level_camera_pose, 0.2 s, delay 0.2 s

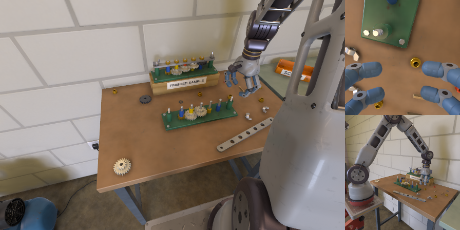R 276 429 539, 0 100 0, -51 0 86, 48, tips 19 -32 131, 18 32 131, -18 32 131, -18 -32 130. Base. Head -15 48. Camera 497, 0 74 68, 100 0 0
R569607385500600500449500586048t500500500i500500500m500500500r500500500 B500500500 E500500

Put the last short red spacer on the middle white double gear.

R571612416501600500434500575048r500500501
